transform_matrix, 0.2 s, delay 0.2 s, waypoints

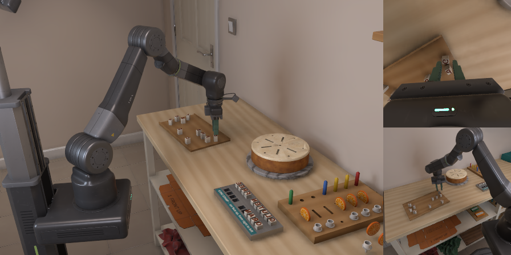R 528 367 64, 0 0 -100, 1 -100 0, 27. Base. Camera 340 -1179 802, 5 91 -42, 100 -7 -4
matrix: 1.000 0.007 0.000 0.528 0.007 -1.000 -0.004 0.367 0.000 0.004 -1.000 0.064; gripper: 0.027
base: 0.000 0.000 0.000

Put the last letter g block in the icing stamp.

matrix: 1.000 0.009 -0.001 0.528 0.009 -1.000 -0.005 0.372 -0.001 0.005 -1.000 0.060
base: 0.000 0.001 0.000
